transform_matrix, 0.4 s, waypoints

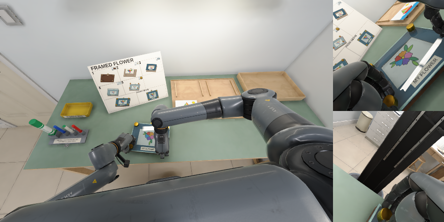R 307 -30 803, 0 1 -100, -99 16 0, 18, tips 16 26 124, 25 61 125, 6 61 125, -13 40 67. L 352 148 801, -2 1 -100, -91 42 2, 16, tips 18 -32 122, 25 -64 123, 6 -64 123, -13 -40 64. Base. Head -9 57. Camera 118 -10 1470, 54 -9 -84, -16 -99 0
right matrix: -0.157 -0.988 0.005 0.307 -0.988 0.157 0.008 -0.030 -0.008 -0.003 -1.000 0.803; gripper: 0.018; thumb: 0.016 0.026 0.124; index: 0.025 0.061 0.125; middle: 0.006 0.061 0.125; ring: -0.013 0.040 0.067
left matrix: -0.425 -0.905 -0.017 0.352 -0.905 0.425 0.011 0.148 -0.003 0.020 -1.000 0.801; gripper: 0.016; thumb: 0.018 -0.032 0.122; index: 0.025 -0.064 0.123; middle: 0.006 -0.064 0.123; ring: -0.013 -0.040 0.064
base: 0.000 0.000 0.000
head: -0.156 0.996

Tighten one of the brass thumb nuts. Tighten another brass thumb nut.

right matrix: -0.775 -0.631 0.005 0.305 -0.631 0.775 0.010 -0.032 -0.010 0.004 -1.000 0.803; gripper: 0.000; thumb: 0.021 0.062 0.109; index: 0.024 0.045 0.119; middle: 0.006 0.046 0.117; ring: -0.013 0.040 0.061
left matrix: -0.916 -0.401 -0.019 0.356 -0.401 0.916 0.007 0.148 0.015 0.014 -1.000 0.804; gripper: 0.000; thumb: 0.020 -0.060 0.110; index: 0.024 -0.051 0.119; middle: 0.006 -0.050 0.118; ring: -0.013 -0.040 0.059
base: 0.000 0.000 -0.001
